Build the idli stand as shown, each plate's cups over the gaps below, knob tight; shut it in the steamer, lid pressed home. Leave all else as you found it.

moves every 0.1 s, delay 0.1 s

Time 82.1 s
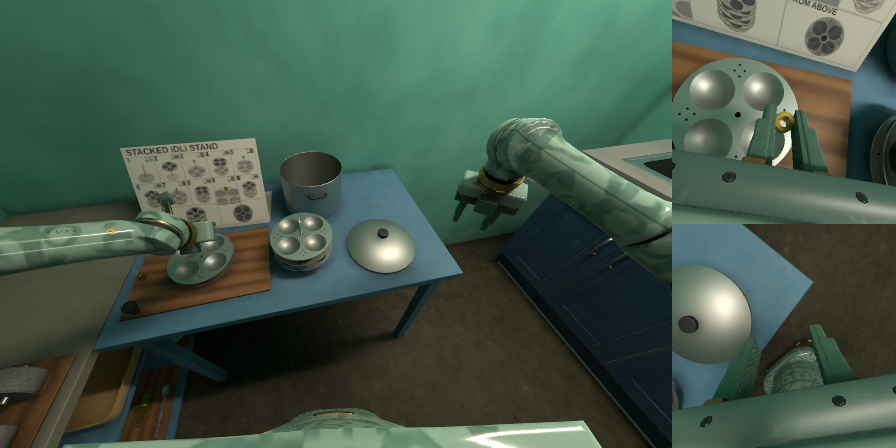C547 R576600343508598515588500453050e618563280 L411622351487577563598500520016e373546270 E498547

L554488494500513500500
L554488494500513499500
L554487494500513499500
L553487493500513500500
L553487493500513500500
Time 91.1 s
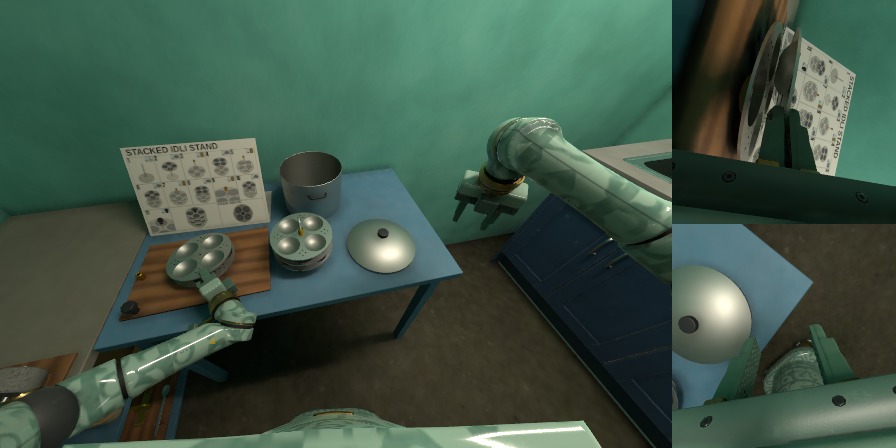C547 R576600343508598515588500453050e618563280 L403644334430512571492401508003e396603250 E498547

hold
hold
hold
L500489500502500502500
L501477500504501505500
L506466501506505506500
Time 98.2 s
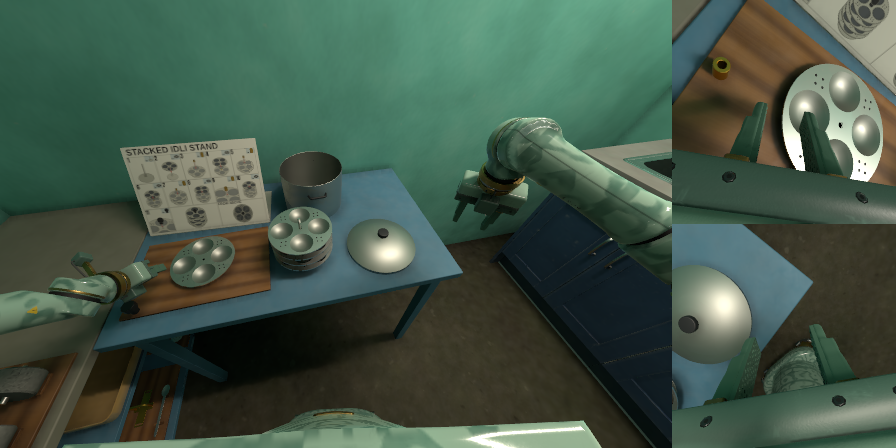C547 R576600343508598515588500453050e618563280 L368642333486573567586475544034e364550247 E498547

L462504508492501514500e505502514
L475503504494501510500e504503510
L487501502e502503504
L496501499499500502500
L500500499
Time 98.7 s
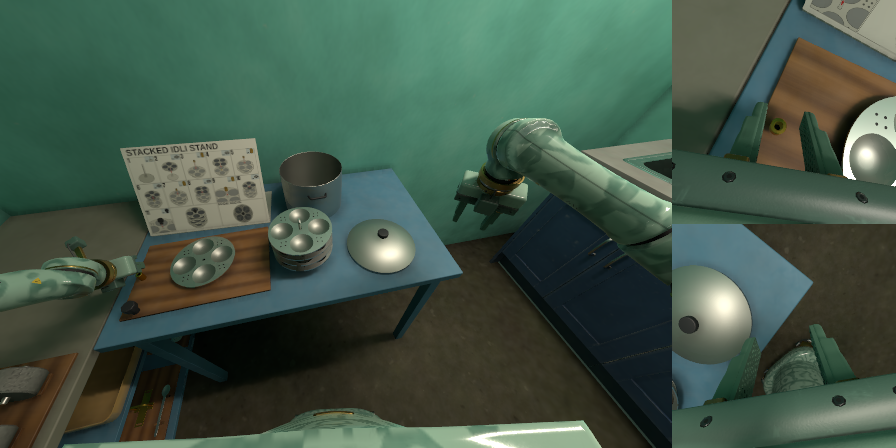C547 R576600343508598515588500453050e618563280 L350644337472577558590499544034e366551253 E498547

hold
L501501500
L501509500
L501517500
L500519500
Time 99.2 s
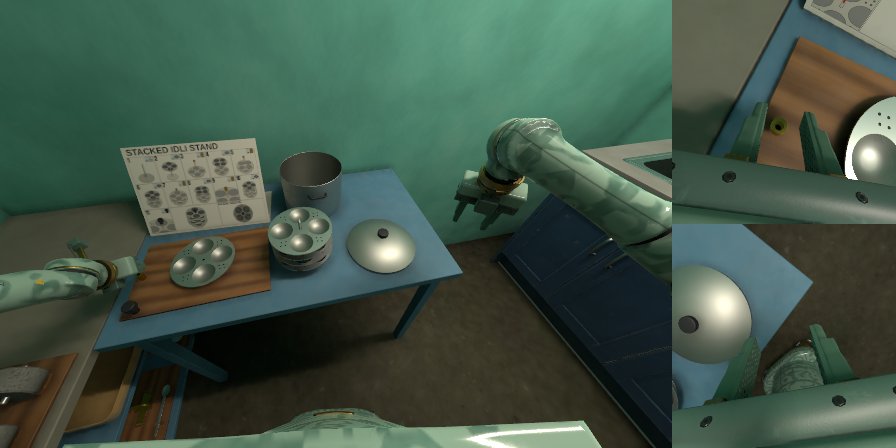C547 R576600343508598515588500453050e618563280 L350646337471576558590500544034e366552254 E498547

L500517500
L500510499
L501504499
L500501499
L500500500
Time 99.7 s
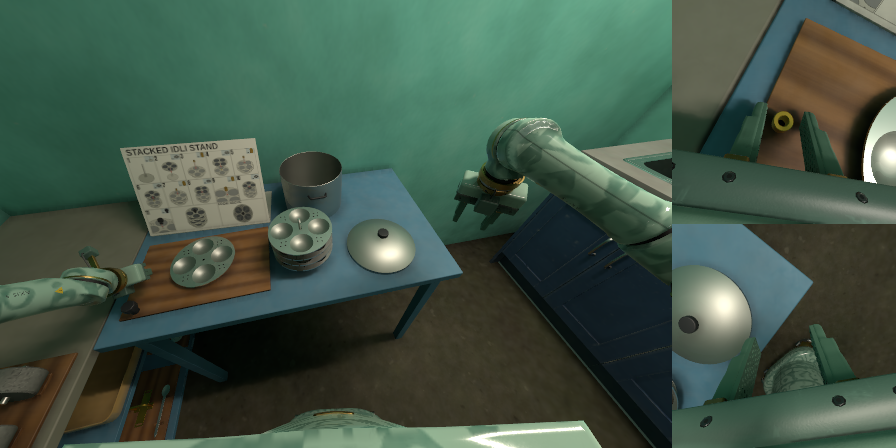C547 R576600343508598515588500453050e618563280 L350653337471576558590500544034e368557257 E498547

hold
L500499500500499500466
hold
L500500500
hold
hold
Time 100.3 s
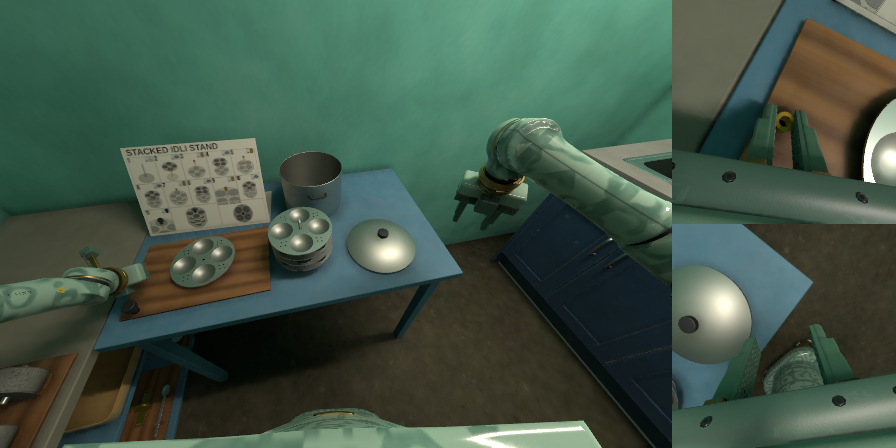C547 R576600343508598515588500453050e618563280 L350653337471576558589500545016e368557257 E498547

hold
L500489499
L502478499500501500500
L510466500500502500500
L521459501500504500500
L536465502500507500500
L547476503500509500500
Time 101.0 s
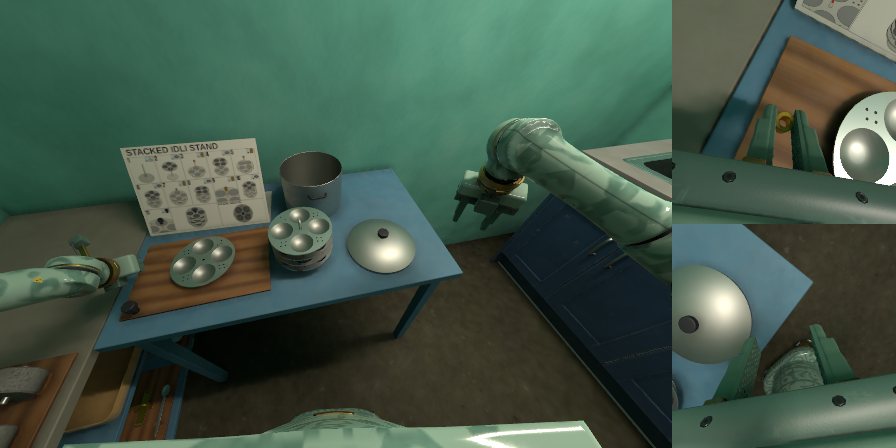C547 R576600343508598515588500453050e618563280 L355640337473576558591500542016e365550251 E498547

L553482504500510500500
L555485504500510499500
L556486504500510499500e503496511
L555486504500510500500e504495514
L556486504500510500500
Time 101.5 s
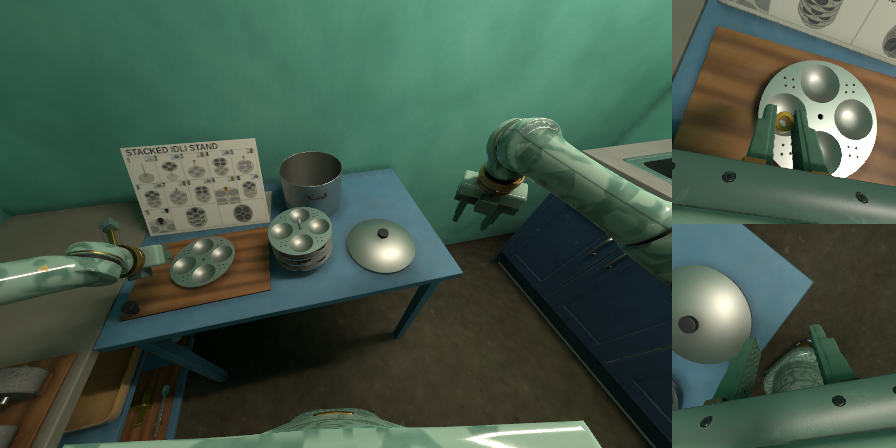C547 R576600343508598515588500453050e618563280 L382630339483577562597500526016e365547252 E498547

L555486503500510500500
L555487503500511500500
L555487503500511499500
L555486503500510499500
L555486503500510500500e515495528
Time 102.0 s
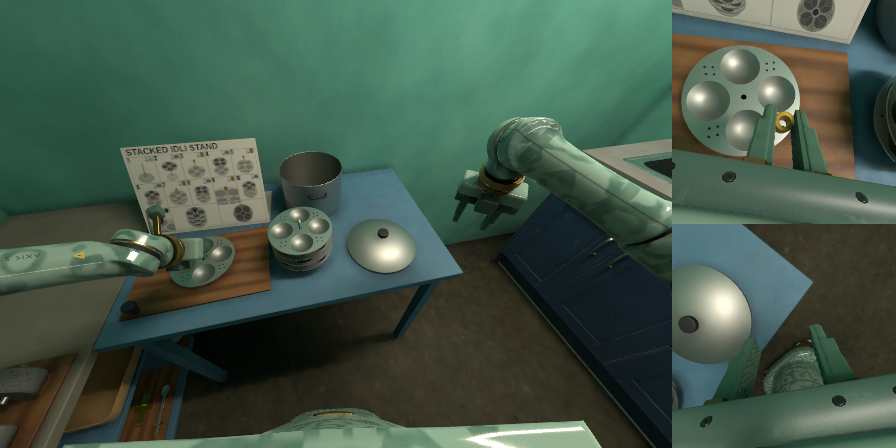C547 R576600343508598515588500453050e618563280 L411623341495577564600500507016e369546262 E498547

L555486502500510500500e518494530
L555486502500510500500e521496530
L556486503500510499500e523496530
L556486503500510499500e525494530
L555486503500510500500e528493530
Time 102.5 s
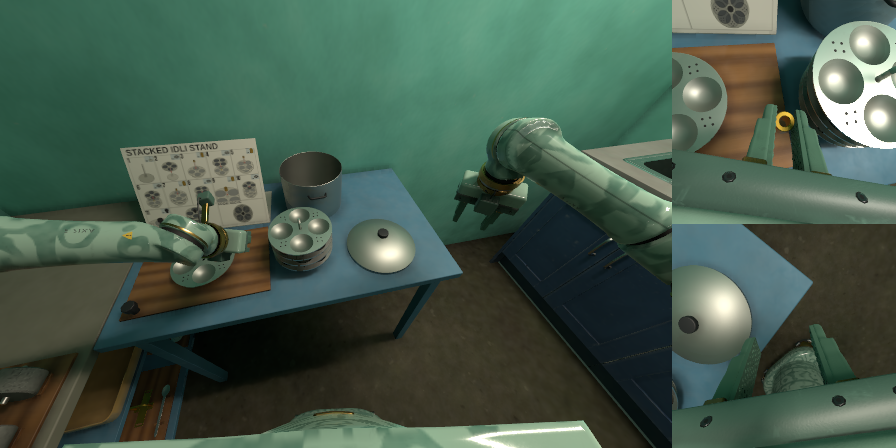C547 R576600343508598515588500453050e618563280 L441616343507577564599500489016e379544278 E498547

L554487506500510500500
L547490516500508500500
L538493526500506499500
L525496528
L512499522501501500500
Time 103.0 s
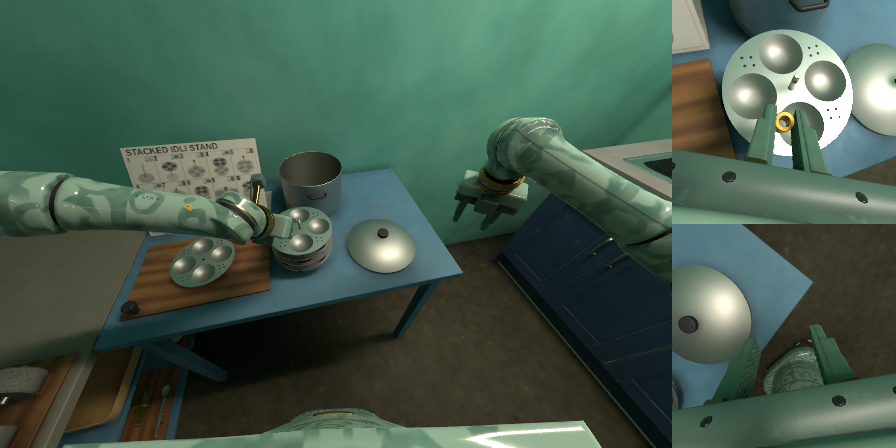C547 R576600343508598515588500453050e617563280 L467610350517577562596500474016e395541293 E498547

L503500512
hold
L499499500
hold
L500500501
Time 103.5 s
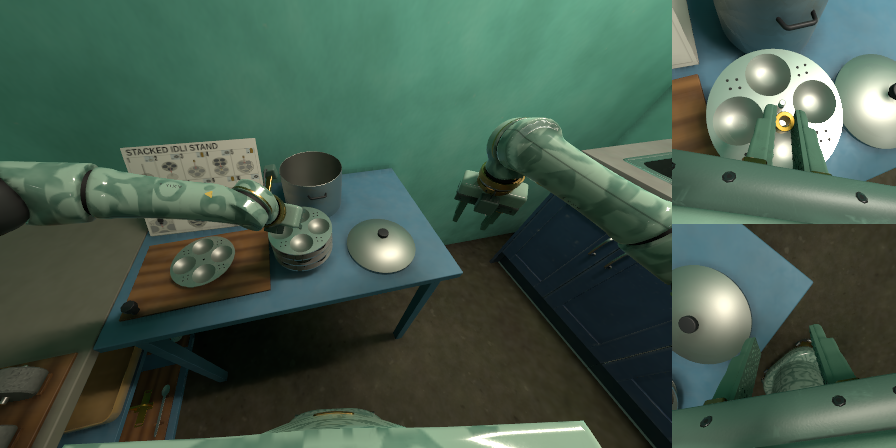C547 R576600343508598515588500453050e618563280 L471610356518576562596500473016e400541295 E498547

L502501508
L503503514
L503506515
L503508512
L502511506
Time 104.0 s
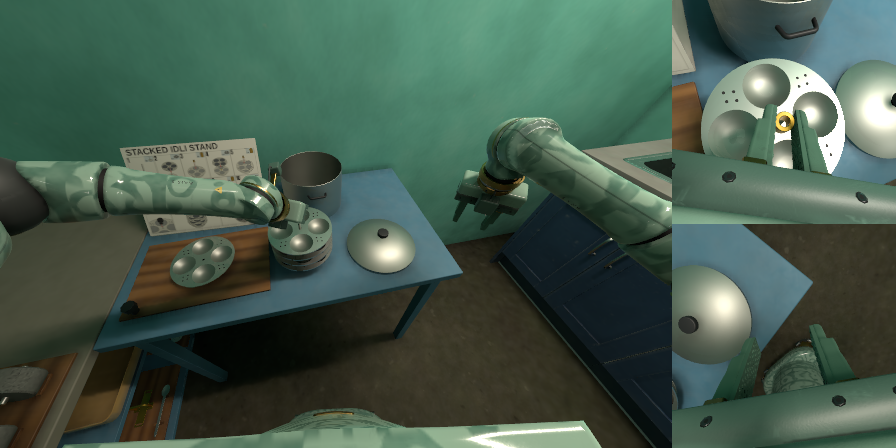C547 R576600343508598515588500453050e617563280 L472612362518577562596500473016e402542297 E498547

L500513501
L500512499
L500511499
L500507500
hold
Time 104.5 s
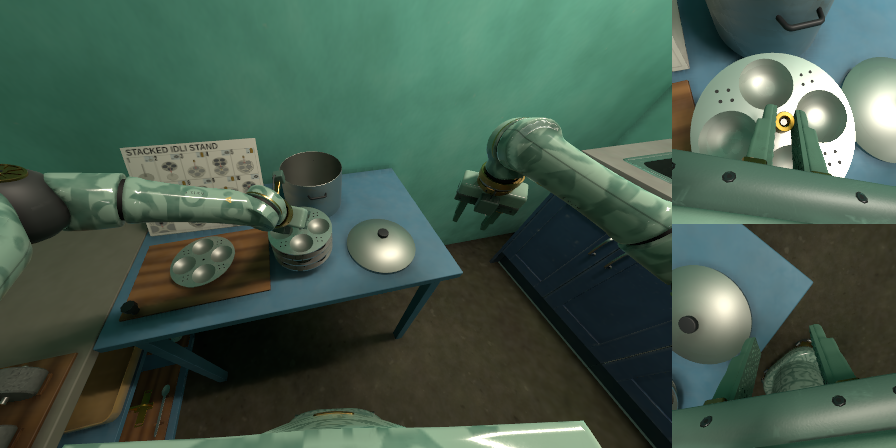C547 R576600343508598515588500453050e618563280 L472619363518576562596500473016e404546298 E498547

L500500499
hold
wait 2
L500504500
L500509499
L500510499
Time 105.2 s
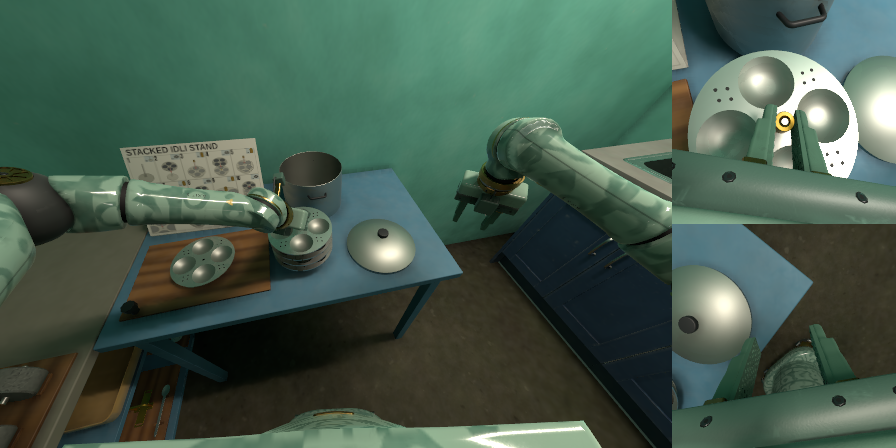C547 R576600343508598515588500453050e618563280 L472620363518576562596500473016e405547298 E498547

L499508500
L500505500
L500503499500500500516
hold
hold
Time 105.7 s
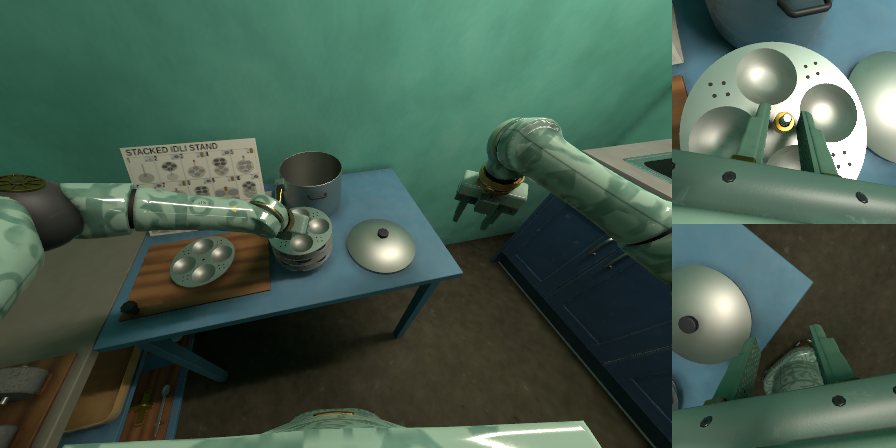C547 R576600343508598515588500453050e618563280 L472624363518576562596500473032e405550298 E498547

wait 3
L497495491
L494490482500500500540
L490486474502498498540
L486486471504494495536
L483491478507488490500
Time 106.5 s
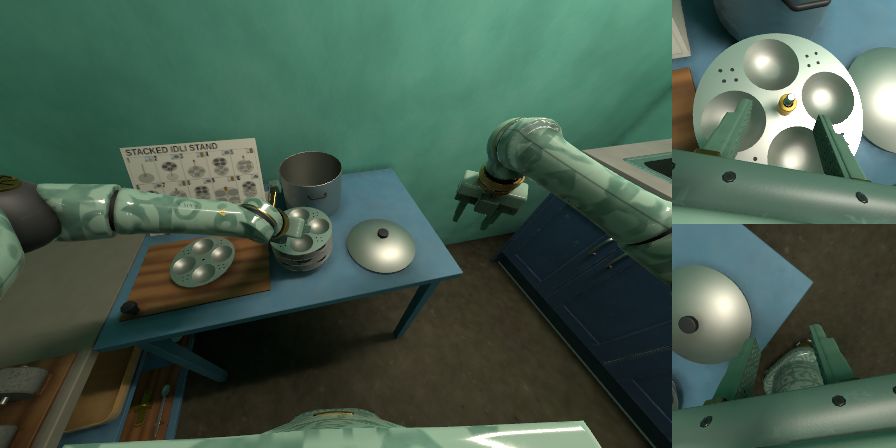C547 R576600343508598515588500453050e617563280 L470620356518576563596499474072e400548295 E498547

L481497488511483486500
L479501494514479483500
L477501496516477482500
L476502496516476481500
L475503495516476481500e495534479
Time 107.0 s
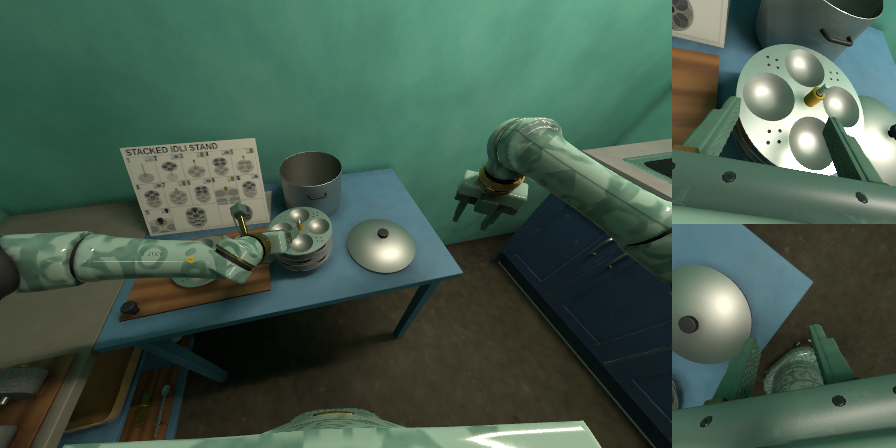C547 R576600343508598515588500453050e618563280 L459618349511557581597477502082e388562284 E498547

L474504494517476481500e499533480
L474506494517476481500
L474508493517476480500
L473510493516476480500
L473512492516476481500
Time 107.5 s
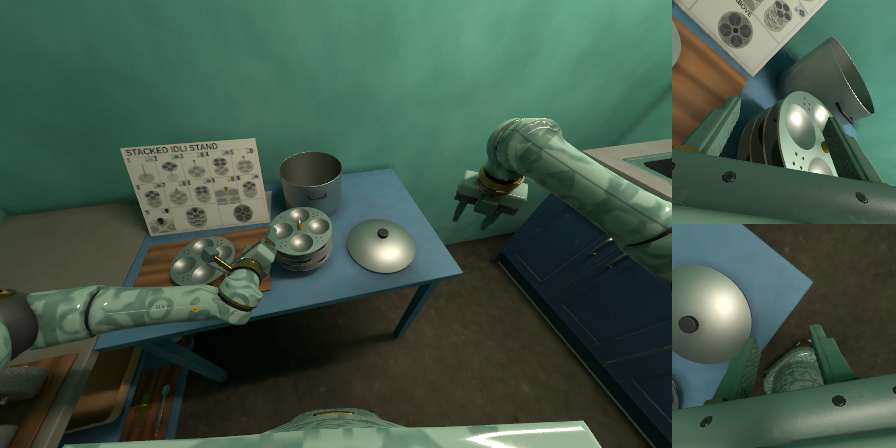C547 R576600343508598515588500453050e618563280 L446621346488530595575440529082e388580273 E498547

L473513491516476482500
L473516490516476481500
L473517490516476481500e520529483
L474518490516476481500
L474519489516476481500
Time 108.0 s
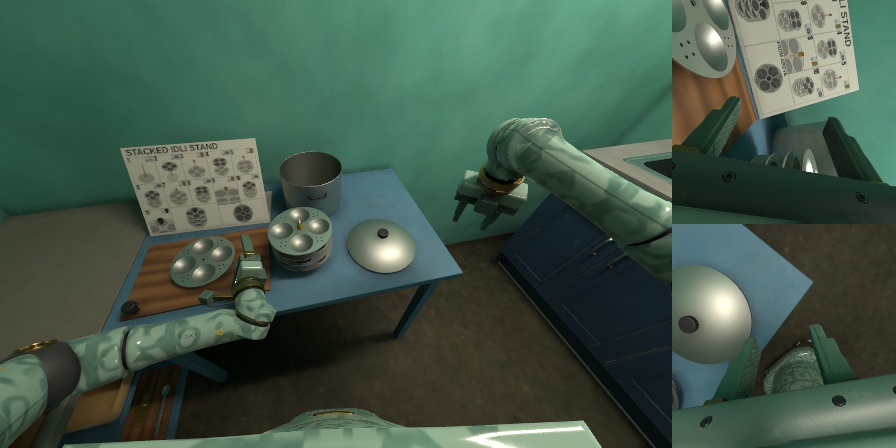C547 R576600343508598515588500453050e618563280 L431629342454513588534411531082e396596262 E498547

L475520489515477482500
L477520489514478483500
L481517491511482486500
L488511494507488490500
L494505497504494495500
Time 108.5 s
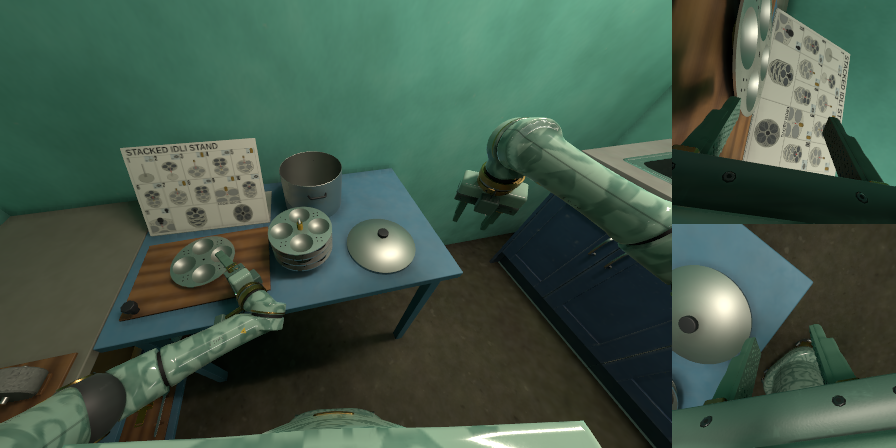C547 R576600343508598515588500453050e618563280 L418639336426511567496401511082e409608254 E498547

hold
hold
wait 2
L496505502
L492509505
L488507508
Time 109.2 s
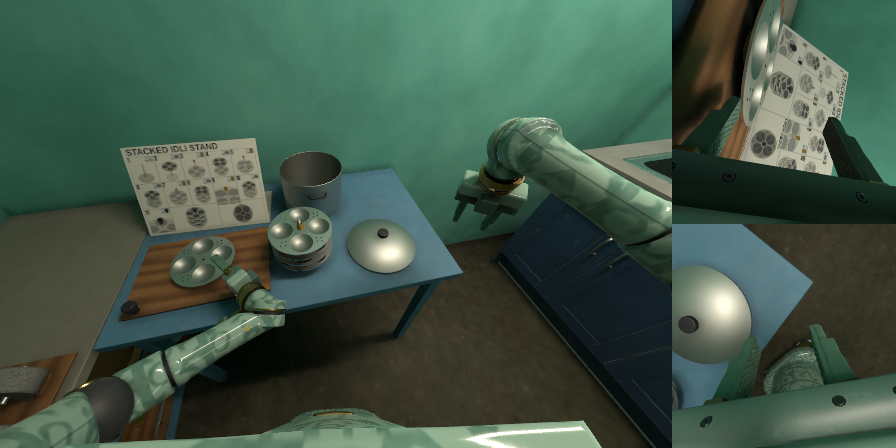C547 R576600343508598515588500453050e617563280 L416641336423512563491401507082e410609254 E498547

L487503510e493493509
L487501510
L489500509
L493500505
L497500502499500499478
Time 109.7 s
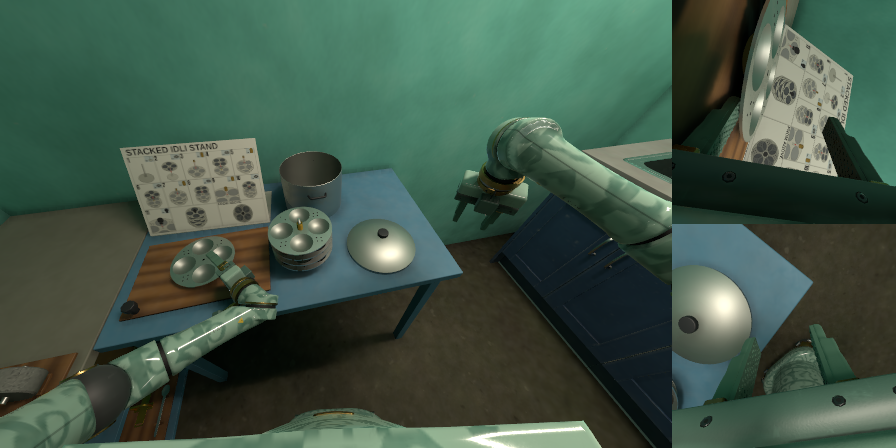C547 R576600343508598515588500453050e617563280 L410643341423512563491401507082e408606258 E498547

L500501500499500498500
L500501500498500498469
L501502499498500498500
L501502499498500497477
L500503499498500497500
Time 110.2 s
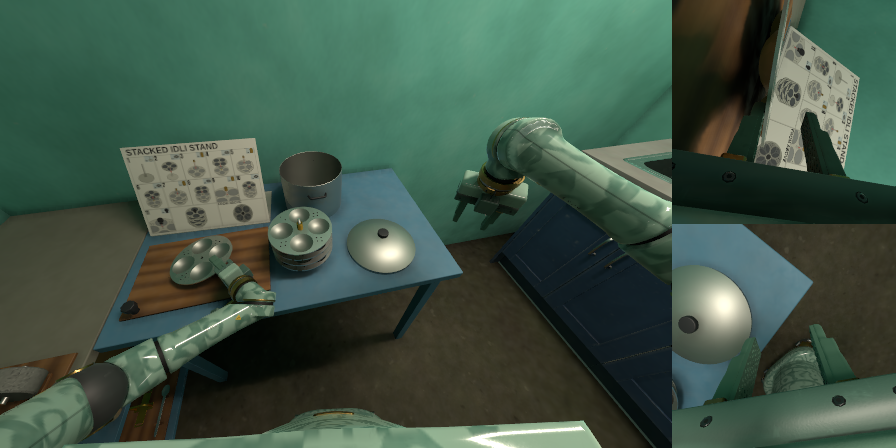C547 R576600343508598515588500453050e618563280 L409644341423516562488401510037e407606258 E498547

L500502499498500497500
hold
L500500500
hold
L500500500500500500486
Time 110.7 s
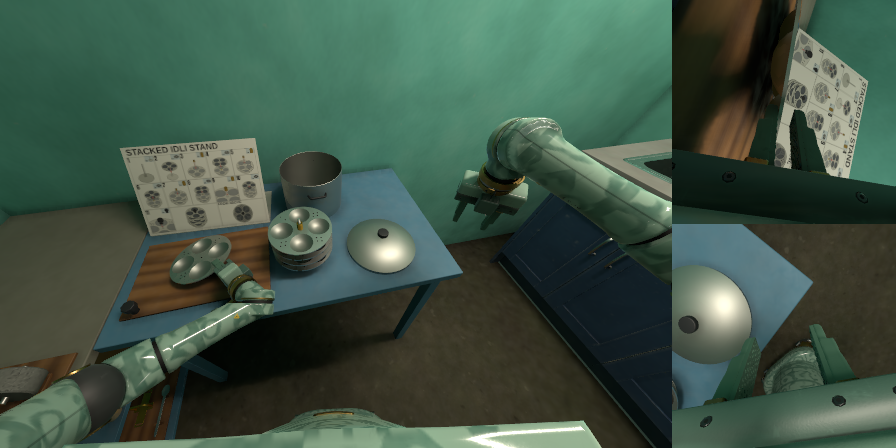C547 R576600343508598515588500453050e618563280 L409645341424520562484402513014e407605257 E498547

hold
hold
hold
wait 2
L500490500502500504500
L500480500505501507500
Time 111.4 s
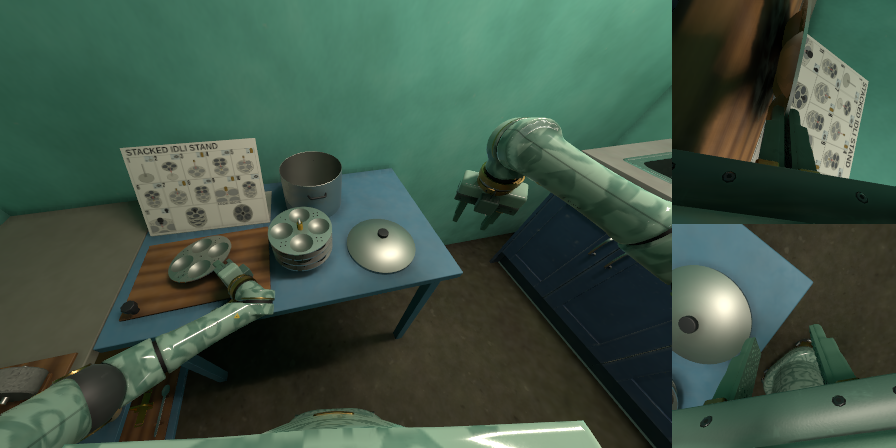C547 R576600343508598515588500453050e618563280 L409645341424520562484402513003e407605257 E498547

L505468500508504510500
L512459500510508511500
L522462502508514508500e482489501
L529471503504520504500
L533475502501522501500
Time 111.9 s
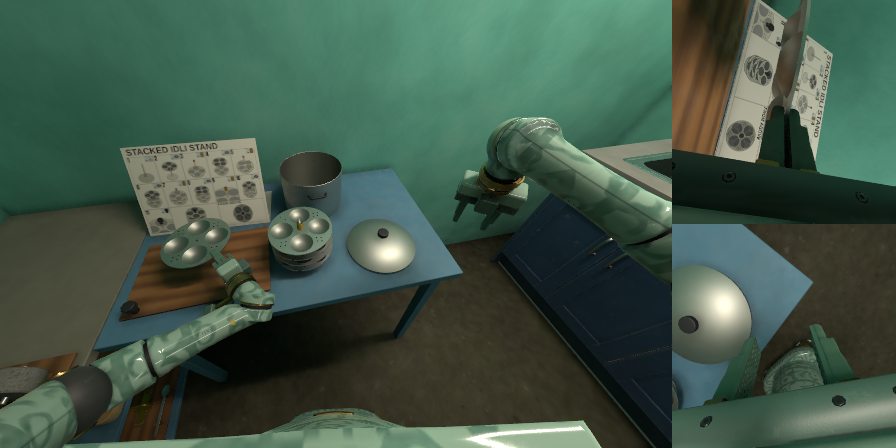C547 R576600343508598515588500453050e618563280 L415629342431502572499400501003e402603257 E498547

L534476501500522500500
L535476501501523500500
L536477501501523500500e482479510
L538479500500522500500e486479512
L543481500500522501500
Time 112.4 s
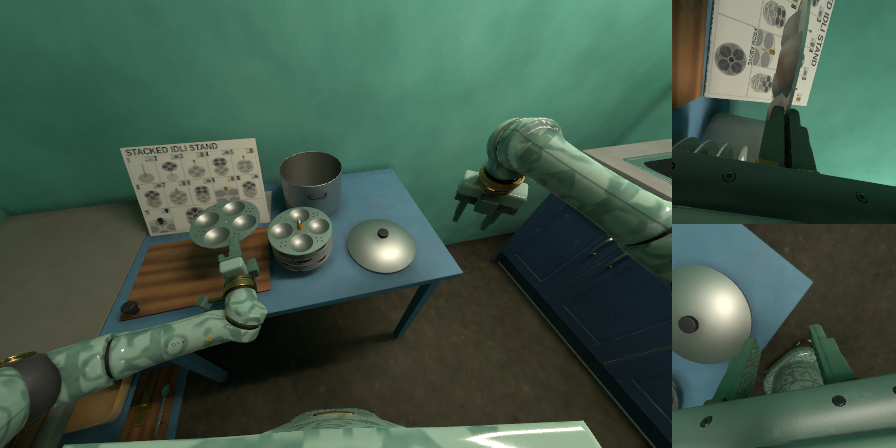C547 R576600343508598515588500453050e618563280 L433617343466501594500400501003e391594260 E498547

L550486499501521501500
L555491498501520500500
L557496498500518500500e515501519
L553500498500515500500e519502520
L542501498500511500500e517503515
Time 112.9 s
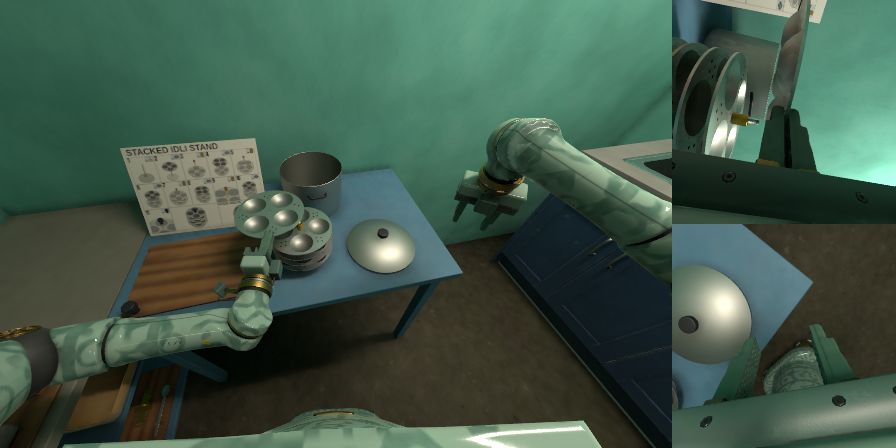C547 R576600343508598515588500453050e618563280 L459611342502501600501400501003e392589267 E498547

L529500498500507500500e513502509
L514500499
hold
L500500500501501500500
L500499499
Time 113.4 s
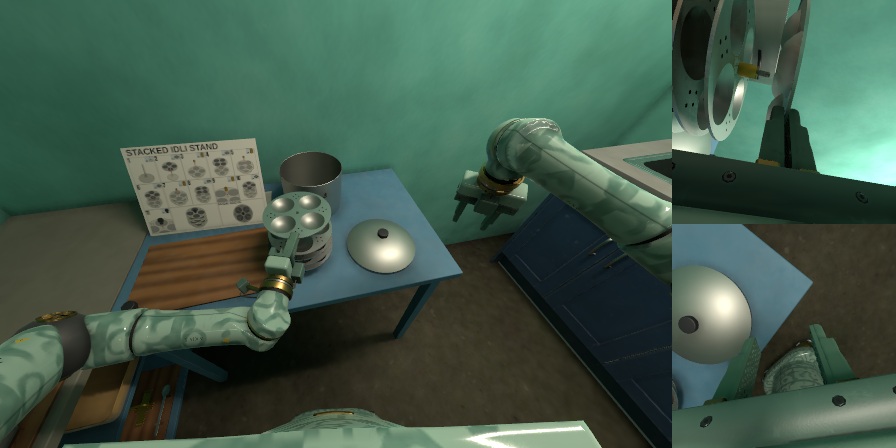C547 R576600343508598515588500453050e617563280 L473611342513501599501400501003e398591272 E498547

hold
hold
hold
L501504499500498499500
L502508498501497499500
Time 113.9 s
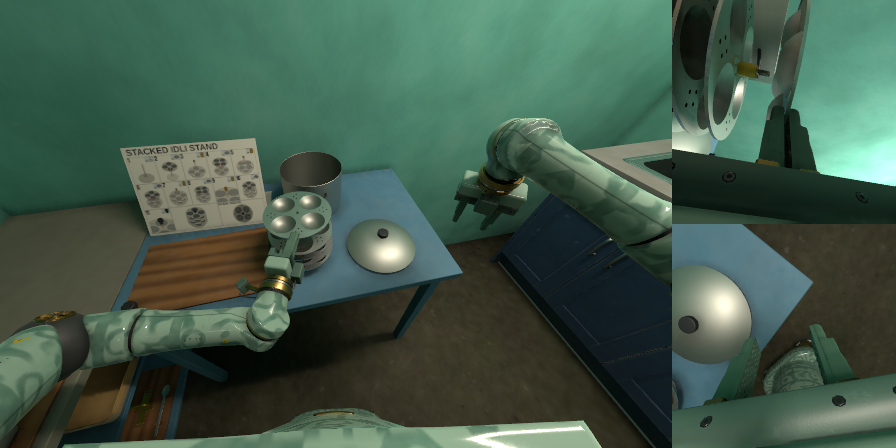C547 R576600343508598515588500453050e617563280 L473611342514501599501400500003e398591272 E498547

L503510498501497500500
L503509499501497500500
L501510499
L500511499
L500510499
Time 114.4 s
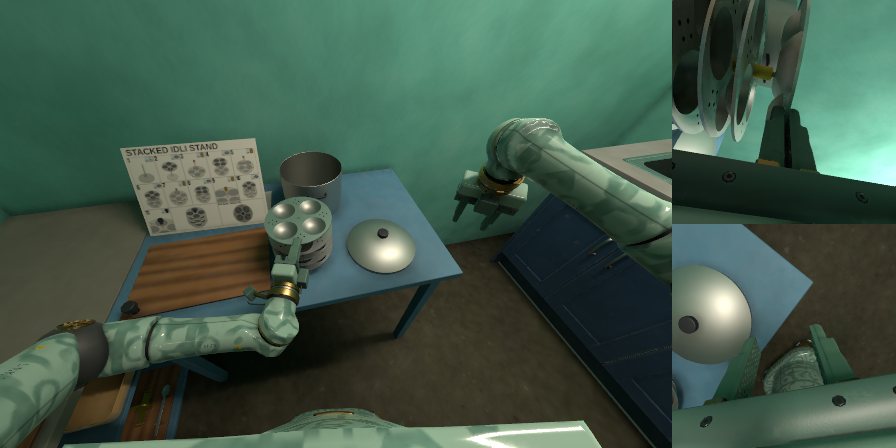C547 R576600343508598515588500453050e617563280 L474617341509500600500400500003e402595270 E498547

L500508499
L500505500500500500500
L500503500
hold
hold
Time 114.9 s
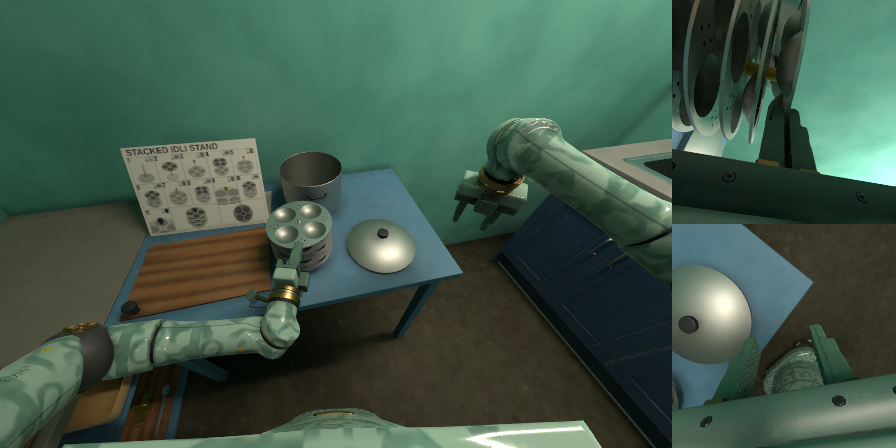C547 R576600343508598515588500453050e617563280 L474621341509500600500400500003e403596269 E498547

hold
R501500499500505501500 L500499499500500500511
R503500498500511502500 L500499498
R505499497499517502500 L499499489
R506499496499522503500 L496499480500500500536e493501493
R507499495499526503500 L490500475497500500500
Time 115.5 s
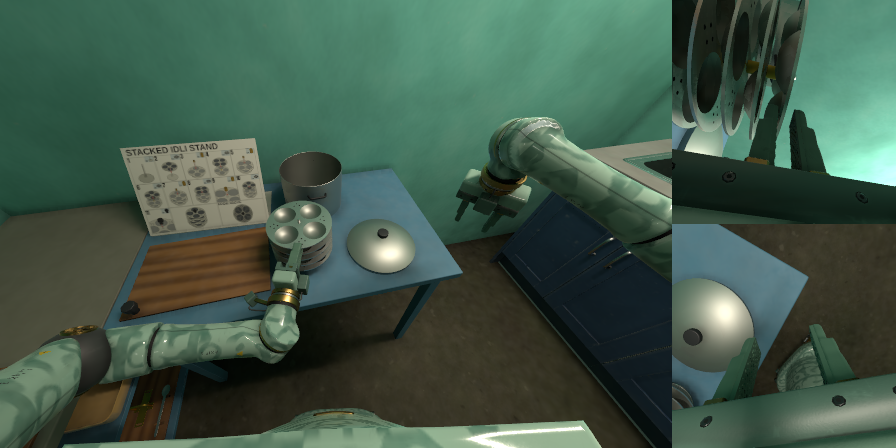C547 R577600342508599513578502437050e618562280 L474620338509500600500400500028e402597268 E498547

R507500495499527503500 L482502476494500501500
R506499496499526503500 L467506486488500502500
R506500496499526503500 L455510497482500502500e459470491
R506499496499527504500 L448512502479500502500e457460492
R507500496499527504500 L445512502478500502500e458455489
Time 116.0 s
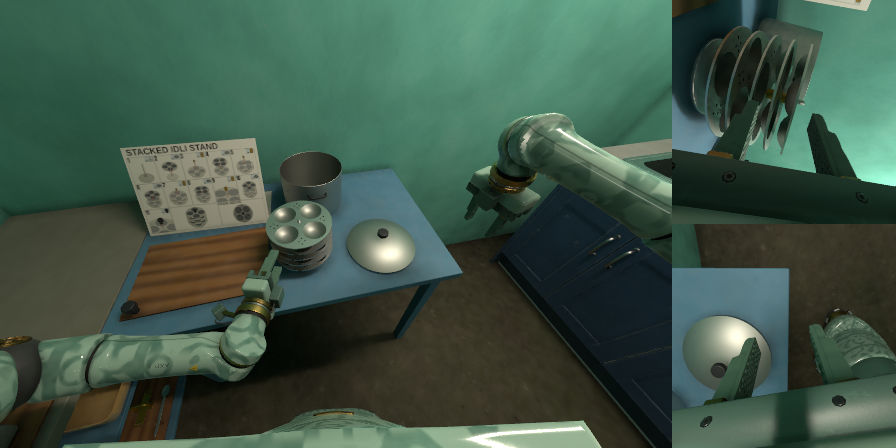C547 R581600340506600507539503408050e620558279 L458623331509521597502402521050e389590262 E498547

R507499495500526503500 L445511501478501502500e462453486
R507500495500526503500 L445512500478501503500e467454484
R506500496500526503500 L445512498477500503500e473456483
R506500497500526503500 L445511496477500503500
R506500496501526503500 L445511493478500503500
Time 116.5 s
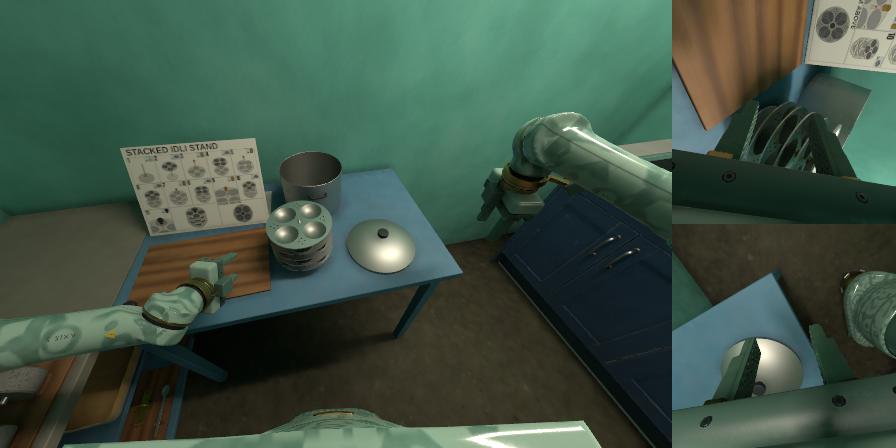C547 R585600338502600503491504401050e623555276 L428630330508559580506419559050e370566255 E498547

R507499496501527503500 L445510490478500502500
R507499496501527503500 L445510487478500502500
R506499497501526503500 L445510486478500503500
R507500497502526503500 L446510483477500503500
R507500497502526502500 L447509481477501502500
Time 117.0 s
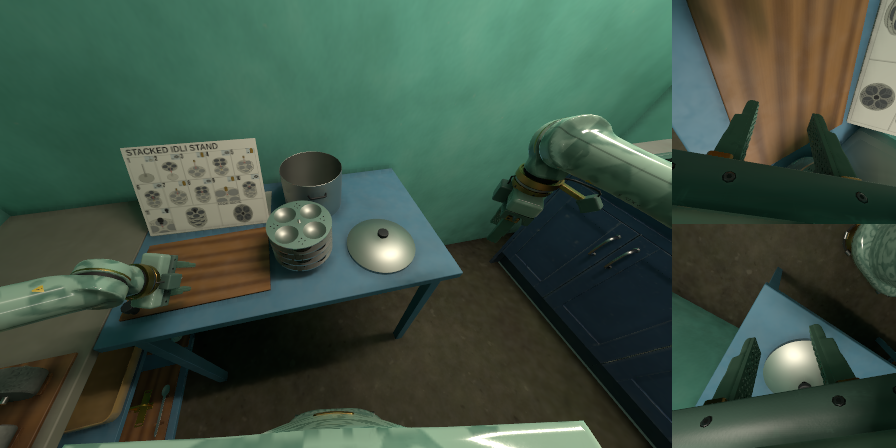C547 R588600337498600505444503417050e626553272 L398635324504586551509449585050e363551245 E498547

R507500497502526502500 L448509479477501502500
R507499497502526502500 L448508479478501503500
R507500497502527502500 L449508479478500502500
R507500498503526502500 L453507480479500502500
R507500498503526502500 L463505484484501502500
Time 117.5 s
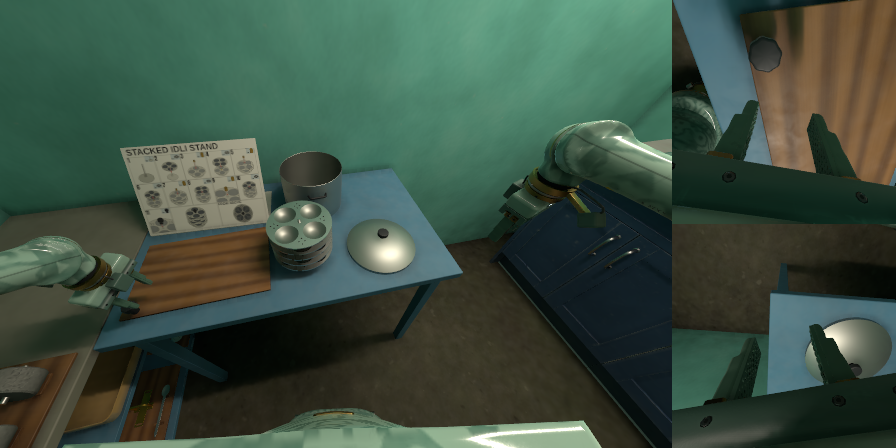C547 R592600336497599510411502454050e629551267 L370640313502599514510486599050e363548244 E498547

R506499497502524502500 L475503489489501502500
R506499497502519501500 L487501493494500501500
R504500498501513501500 L496500498
hold
R501500500500502500500
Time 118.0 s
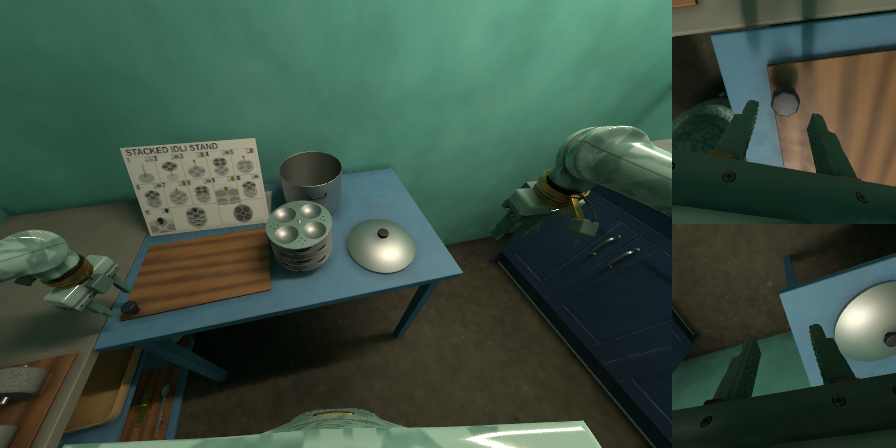C547 R595600335498599514401500487050e631550263 L361641310501600500511500599050e364549247 E498547

hold
L500500499
R500499499
hold
L500504500e501498505
L500511500
L500517501500500501500
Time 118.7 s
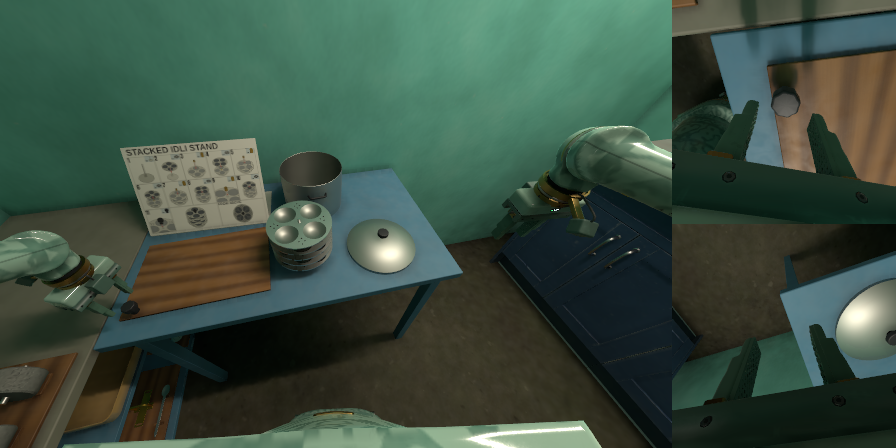C547 R595600335498599514401500488050e631549263 L361641309500600500511500599050e364549248 E498547

L500521500499500501500
L500520500
L500516500
L500511499
L500505499
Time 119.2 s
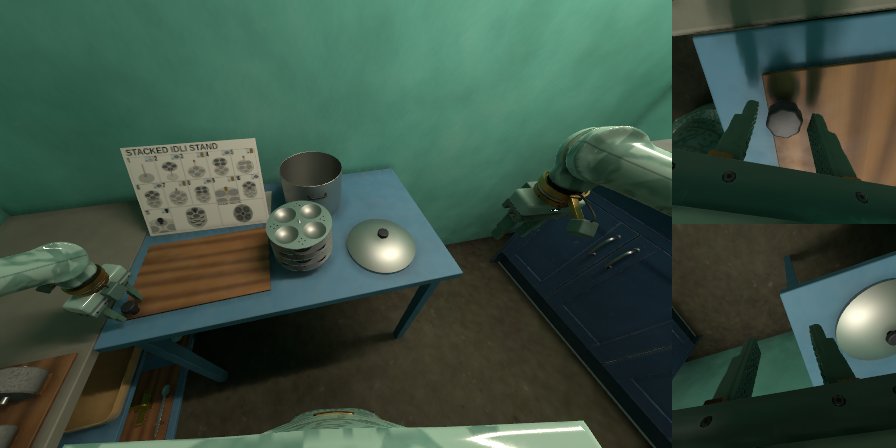C547 R595600335498599514401500488050e631549263 L361651310500600499511501599050e366552253 E498547

L500502500
hold
hold
L500499499500500500460
L500500499500500500460
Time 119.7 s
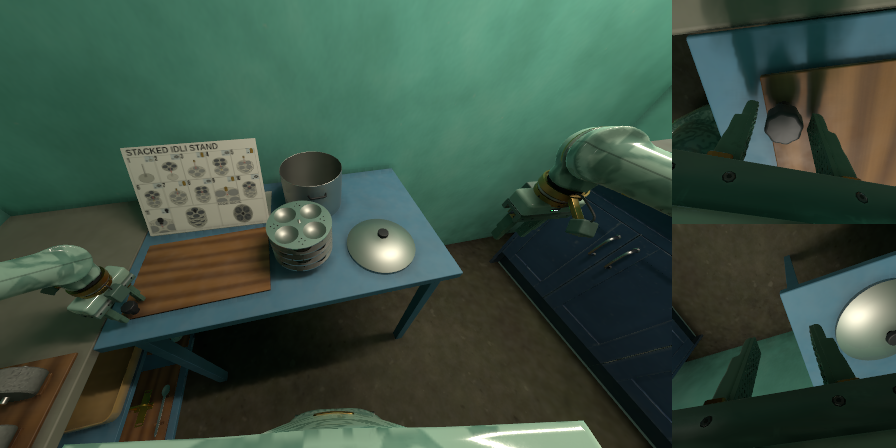C547 R595600335498599514401500488050e631549263 L361653310499600499511501599050e366553253 E498547

L500500500500500500460
L500500500500500500490
L500500500500500500490
L500500500500500500490
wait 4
L500490499501495500500
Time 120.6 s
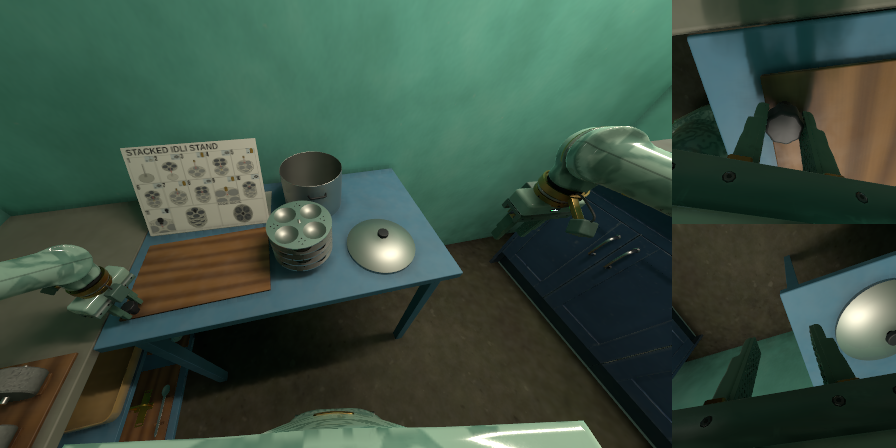C547 R595600335498599514401500488050e631549263 L361653310499600499511501599030e366553254 E498547

L501477500501489500500
L507464500500482499500
L517457501500477499500
L532463503500475500500
L545475504500477500500
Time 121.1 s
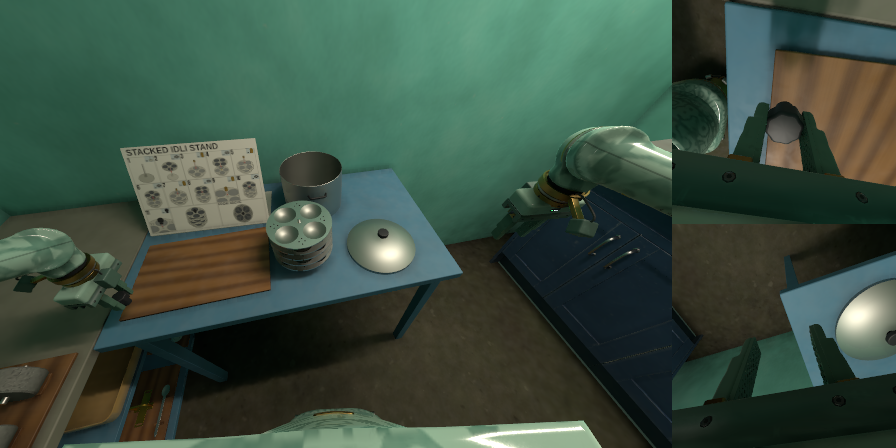C547 R595600335498599514401500488050e631549263 L366637310500600501482499598030e364548247 E498547

L552484505500478500500
L554489505500479499500
L556491505500480499500e506498520
L556491505499480499500e508495525
L555490505499480499500
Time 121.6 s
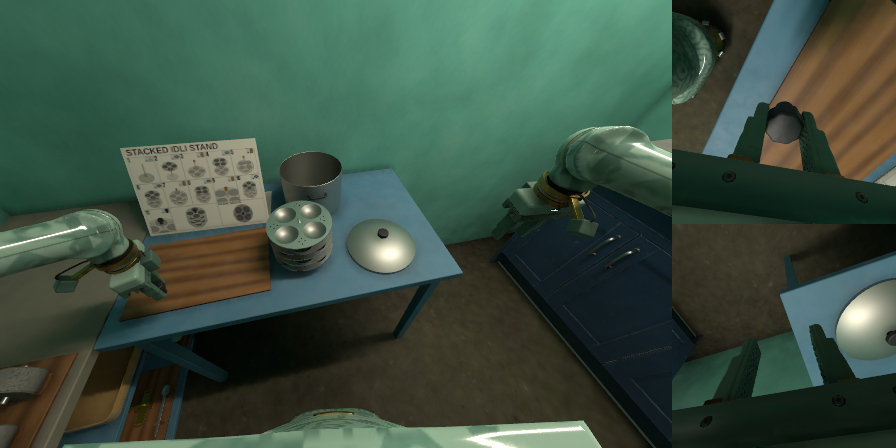C547 R595600335498599514401500488050e631549263 L394630313500600501446499584030e365546252 E498547

L554490505500480499500
L555490505500480500500
L555491505500480500500
L554491505500480499500
L555491505500480499500
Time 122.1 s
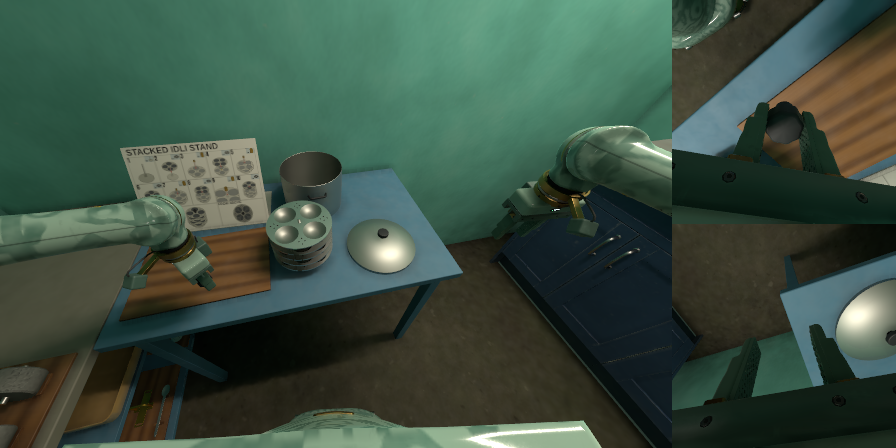C547 R595600335498599514401500488050e631549263 L423625316500600500419499559030e372544269 E498547

L555490505500480499500e530490537
L554490505500480500500e535490537
L554490505500480500500e537492534
L554491504500481499500e540493531
L554491505501480499500
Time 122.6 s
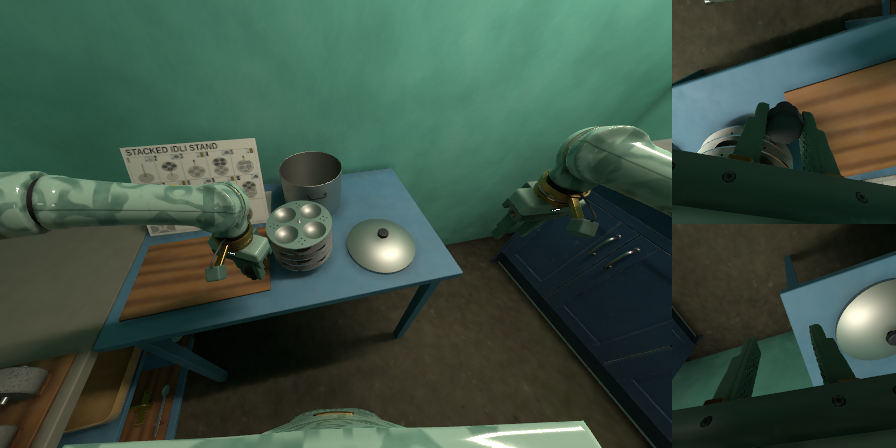C547 R595600335498599514401500488050e631549263 L453620319500600500403500526030e389541288 E498547

L554491505501480499500
L555490505500480499500
L555490505500480499500
L555490505500480500500
L554490505501480500500
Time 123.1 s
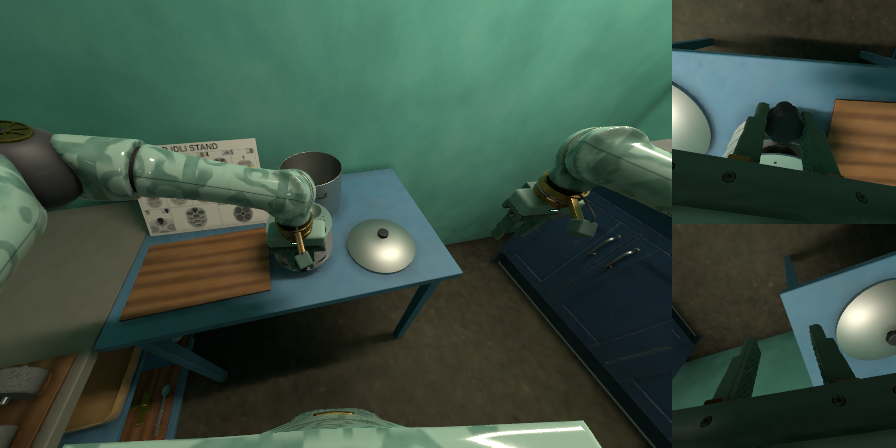C547 R595600335498599514401500488050e631550263 L482616322500600500401500489030e414536302 E498547

L554491504501480499500
L554491504500480499500
L553490505500481499500
L551490505501482499500
L540493504501486499500
